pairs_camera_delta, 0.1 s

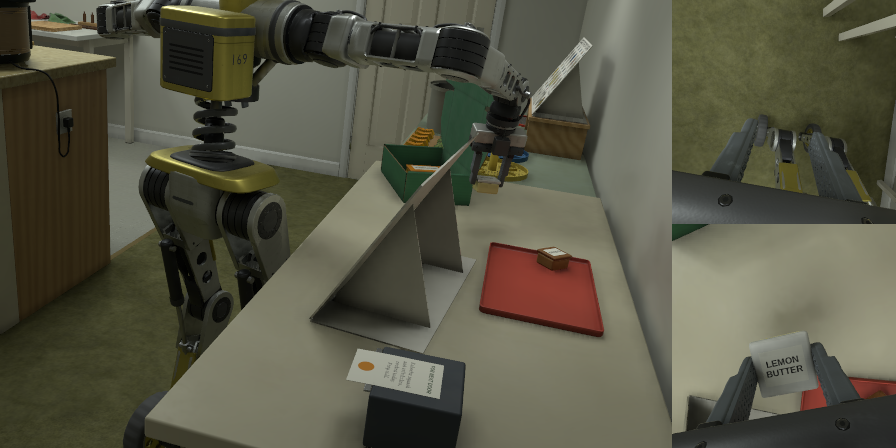R 336 -99 1506, -13 86 49, 99 10 7, 51. L -276 -336 1877, 8 93 37, 84 14 -52, 50. Base. Camera 542, 10 -93 -36

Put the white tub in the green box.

R: position x=-31 y=-20 z=+46 rotation rx=-2.4 ry=+13.1 rz=+4.4 grip=-7 | L: position x=+0 y=+0 z=+0 | base forward=+0 left=+0 turn_left=+0.0
